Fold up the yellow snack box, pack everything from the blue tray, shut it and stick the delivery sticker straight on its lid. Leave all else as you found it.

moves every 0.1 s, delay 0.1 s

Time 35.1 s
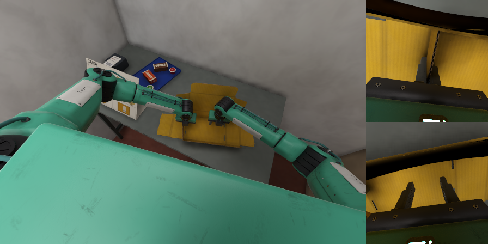C561 R548691352502599513599500486046e608620277 L503704359502599514599500487003e425598342

R526471459510500499489
R530482454510500499500
R530488452510500499500
R527502451510500499500
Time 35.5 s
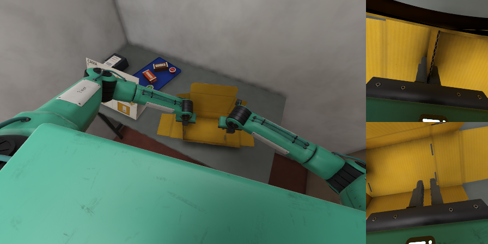C561 R557677337504596528599500486014e626616262 L503704360502599514599500487003e425598342

R524515452510500498500
R520525454510500498500e520496449
R517528459510500499500e514496455
R510519474506500499500
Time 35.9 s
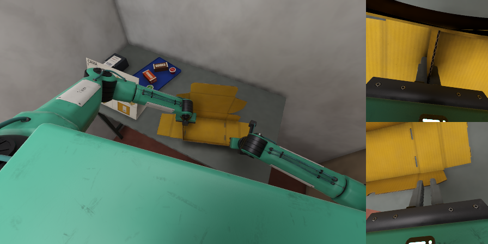C561 R568682317506591542599500486014e637614240 L503704360502599514599500487002e425598343

hold
hold
R499500501
hold
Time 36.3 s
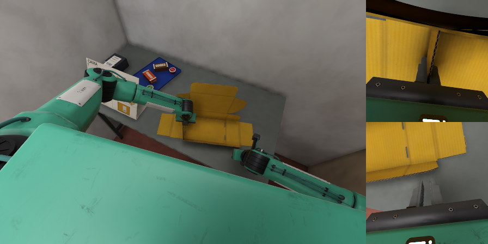C561 R570687310506588547599500486014e639613232 L503704360502599514599500487002e425598343

hold
R500501501
hold
hold
hold
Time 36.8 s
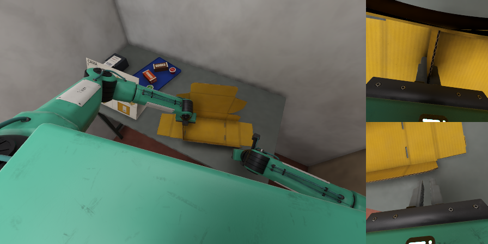C561 R570687310506588547599500486014e639613232 L503704360502599514599500487002e425598343

R501514505500500500494 L497513498
R502528510500500500486 L496513498
R502534513
R502531516
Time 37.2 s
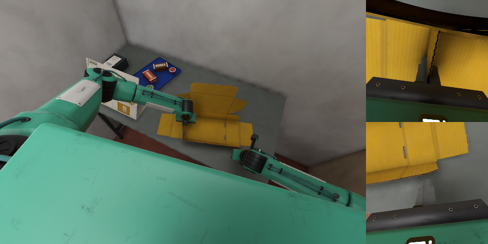C561 R571693312506588547599500486000e637615233 L503704360502599514599500487002e425598343

R505519529496500500500e491504524
R507505543492500501500e492497538
R501494544491500502500e491495541
R493491535491500501500e489497537
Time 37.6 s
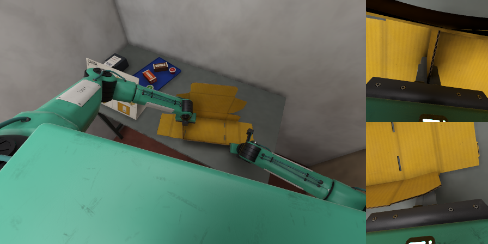C561 R573702324506591542599500486000e633618242 L503704360502599514599500487002e425599343

R484489525490500501500
R476488518488500502500
R471489509488500502500
R469491502489500501500
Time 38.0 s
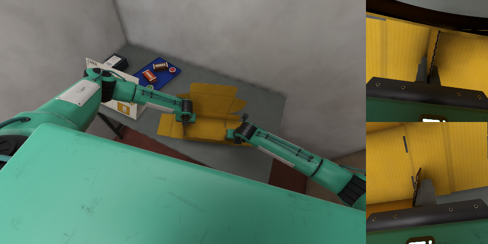C561 R568698335503596528599501486000e628617257 L503704359502599514599500487002e425598342

R471497494491500501500
R475502489494500501500
R480508486495500501500
R485510487495500500500
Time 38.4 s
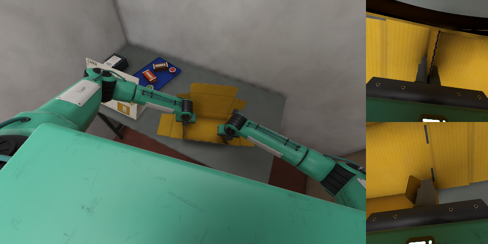C561 R556696334502599515599501486000e621619264 L503704359502599514599500487002e425598342

R492507492497500500500
R497500499e499498504
R496483514e499492513
R495465526e497487521
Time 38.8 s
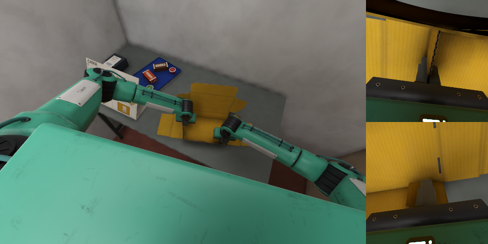C561 R552699330501599510599500486000e619621265 L503704359502599514599500487002e425598342

R504454526500499501500e506482516
R520453518502496503500e521477503
R537464515506486510500
R546480514509476518500
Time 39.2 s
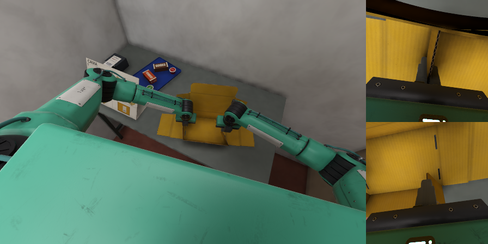C561 R555682340499599512599502488000e622614270 L504704359502599514599500487002e425598342

R549495513510472521500
R547504513511473520500e527483473
R544510515511475518500
R541511518511476517500
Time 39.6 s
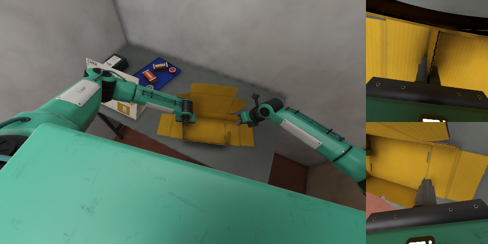C561 R574678346466592518592528526000e637605257 L503704360502599514599500487002e424598342

R536513521510478517500
R526516533507484512500
R512521542505490507500
R490523541
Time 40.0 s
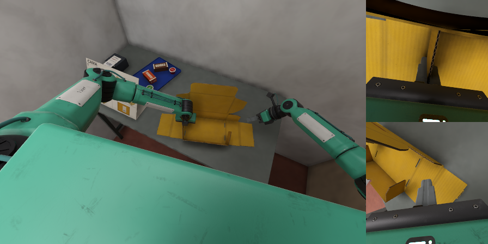C561 R590684356441579516572542555000e633608260 L503704360502599514599500487002e424598342

R474523529501498500500
R471516499502500498500
R476509472503502496500e517506471
R477504464500505490500e526496471
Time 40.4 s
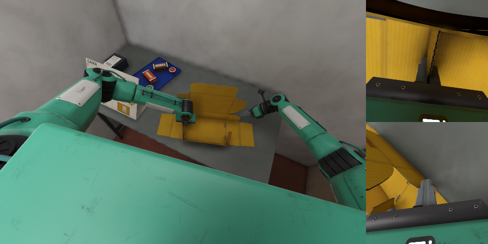C561 R584693365438577516568542560000e621614271 L503704359502599514599500487002e425598341

R471501473495509485500
R467500484491517484500e504496499
R468500491489526487500e490512499
R468500496493532487500e479526495
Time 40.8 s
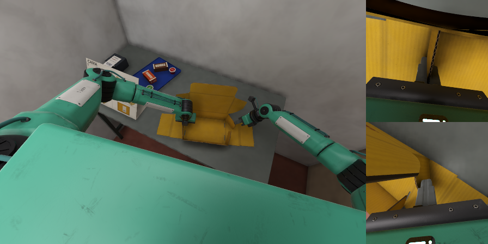C561 R573694355457588519583531547000e628612264 L503704360502599514599500487002e424598342

R470500502501534486500e474528497
R468500508506532486500
R473500513507528486500
R478500517507519488500
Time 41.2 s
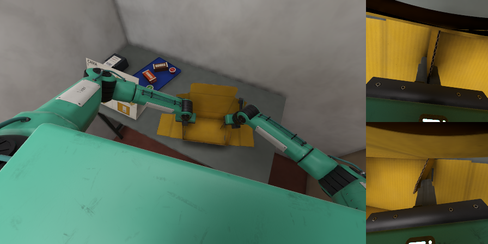C561 R561694355486594532599513503000e619622263 L503704360502599514599500487002e425598342

R484500520506510491500
R490500516
R496500508501501498500
R500494495
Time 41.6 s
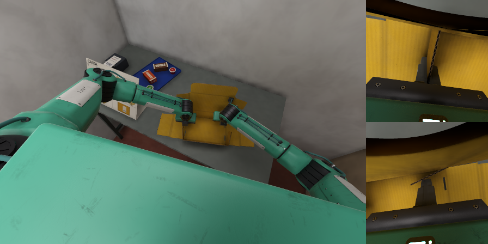C561 R554694362505592540599501486000e608626268 L503704359502599514599500487002e425598342

R500482481
R506475470498499501520
R516477465494500501500
R524487468493500501538e528489483
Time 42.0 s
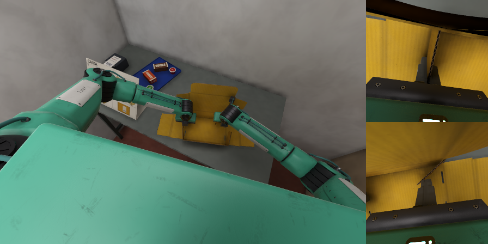C561 R555687355505592540599501486006e613626265 L503704359502599514599500487002e425598342

R527500476e525490482
R521515478
R508532472
R498538473 L497510498498501501500
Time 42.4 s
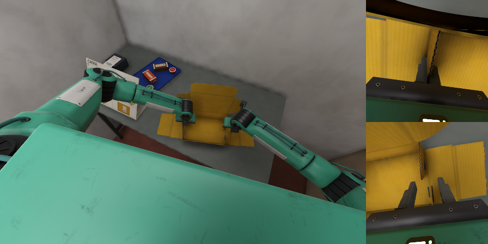C561 R564686344504594534599501486044e623622256 L503704359502599514599500487002e425598342

R498532487 L499505498495501501500
R499521504 L500500498492500502500
R500510517 L502495497490500502500e508495504
R501506524500500500496 L503494497492500501500
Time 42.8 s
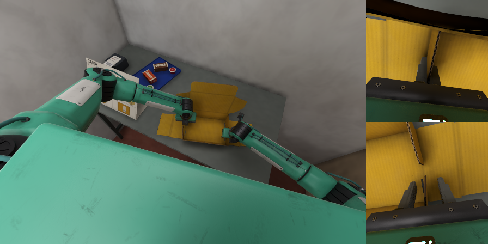C561 R564700338504594534599501486044e621626251 L503703359501600510599500487002e425598342

R502508526501500500500
R501512520e488500516
R499513510502500499500
R499511502
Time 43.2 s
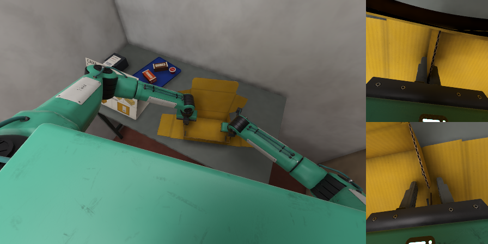C561 R565703348504594534599501486040e616627257 L504702358500600502599500487002e427596342

hold
R500509498501500500460
hold
hold
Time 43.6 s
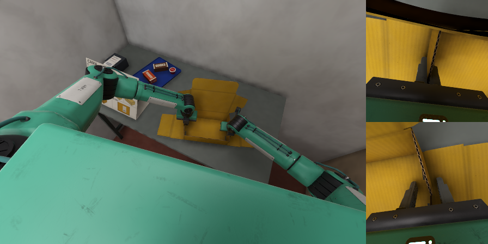C561 R565704350505594535599500486034e616627258 L504702358500600502599501487002e427597343

hold
hold
hold
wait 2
R500511497 L500493500500500500520
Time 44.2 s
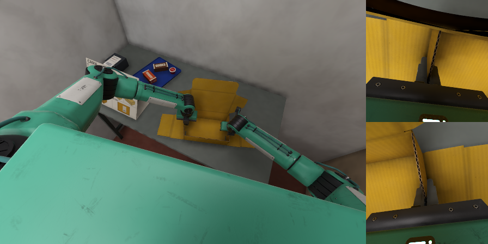C561 R565704350505594535599500486002e616627259 L504702358500600502599501487002e427597343

R501512497 L500484500
R502513497 L501466500
L498453499500500499495e483475508
L491448497499500496500e470472505
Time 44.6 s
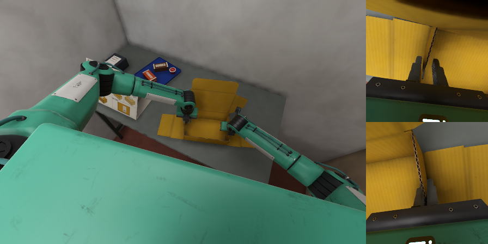C561 R565704350505594535599500487002e616627259 L504692359500600503599501487022e425593345

L479454495498501493492e456473499
L461476494498501491500e443481489
L448498494498501490500
L441513494497501490500
